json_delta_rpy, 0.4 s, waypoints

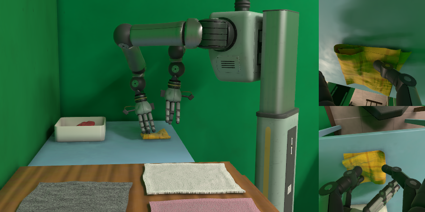R 359 75 86, 10 9 -99, -63 78 1, 37, tips 0 -28 145, 23 103 129, 0 27 146, -23 103 129. L 454 112 20, -27 2 -96, 61 -77 -19, 99, tips 0 12 143, 23 -104 128, 0 -105 127, -23 -100 132. Base. Camera -614 1600 425, 55 -82 -15, -83 -56 0

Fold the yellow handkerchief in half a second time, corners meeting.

{"right": {"position": {"x": 0.0, "y": 0.1, "z": -0.2}, "grip": 0.30, "thumb": {"thumb_x": 0.0, "thumb_y": -0.3, "thumb_z": -0.1}, "middle": {"middle_x": 0.0, "middle_y": 0.1, "middle_z": -0.1}, "ring": {"ring_x": 0.0, "ring_y": -0.5, "ring_z": 0.3}}, "left": {"position": {"x": 0.2, "y": 0.1, "z": 7.2}, "thumb": {"thumb_x": 0.0, "thumb_y": 1.1, "thumb_z": 0.6}, "index": {"index_x": 0.0, "index_y": 0.8, "index_z": 0.4}, "middle": {"middle_x": 0.0, "middle_y": -0.5, "middle_z": -0.6}, "ring": {"ring_x": 0.0, "ring_y": -3.0, "ring_z": -2.9}}}
